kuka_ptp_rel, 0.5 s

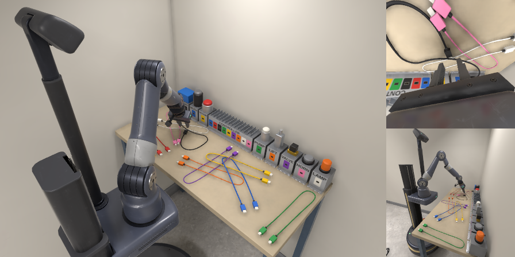R joints -35 42 90 -7 24 12, 514 302 63, 37 20 -91, -47 88 0, 32. Torso joints 517. Base. Camera -222 -645 939, 52 61 -60, 75 -66 -3

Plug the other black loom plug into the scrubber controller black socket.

PTP_REL {A1 0.48, A2 5.12, A3 -0.17, A4 -0.37, A5 -4.83, A6 -0.37}
